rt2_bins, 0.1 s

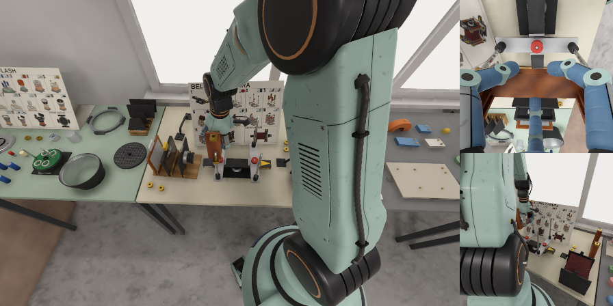R 439 11 209, 5 3 -100, -49 87 0, 50, tips 0 -33 145, 25 9 144, -35 18 148. Base. Camera 33 177 771, 50 -26 -83, -46 -89 0

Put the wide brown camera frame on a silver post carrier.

0 128 128 116 128 128 128 192 128 128 128 128 128 128 128 128 128 128 128 128
